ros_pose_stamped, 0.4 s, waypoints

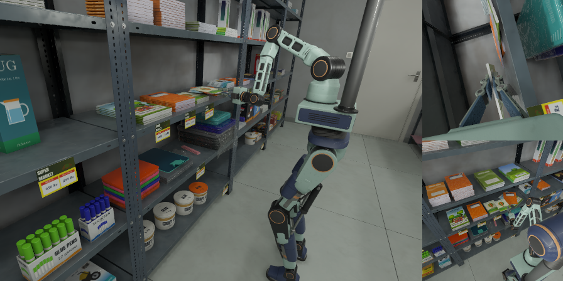R 627 -137 999, 96 -28 2, 2 0 -100, 5. Base. Camera -66 1200 1263, 45 -81 -38, -86 -51 5
pose: {position: {x: 0.6267, y: -0.1366, z: 0.9993}, orientation: {x: -0.420, y: 0.561, z: -0.569, w: 0.430}}
gripper: {position: 0.0048}
base: {forward: 0.0000, left: 0.0000, turn_left: 0.000}

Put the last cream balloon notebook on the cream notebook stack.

pose: {position: {x: 0.6342, y: -0.0463, z: 0.9963}, orientation: {x: -0.428, y: 0.552, z: -0.563, w: 0.442}}
gripper: {position: 0.0000}
base: {forward: 0.0001, left: -0.0001, turn_left: 0.000}
